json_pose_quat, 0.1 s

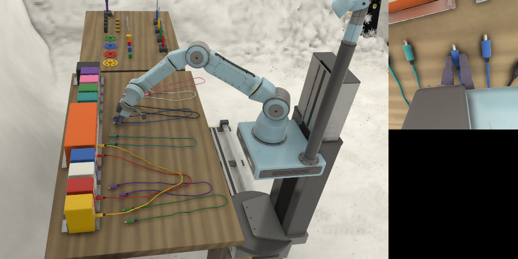R 746 -168 20, 43 2 -90, 4 -100 0, 11. Base. Camera 719 1304 1138, -18 -77 -62, -98 17 7
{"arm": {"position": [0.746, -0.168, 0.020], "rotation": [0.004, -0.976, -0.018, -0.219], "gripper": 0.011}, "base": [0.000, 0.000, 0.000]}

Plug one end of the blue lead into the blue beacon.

{"arm": {"position": [0.746, -0.166, 0.055], "gripper": 0.000}}
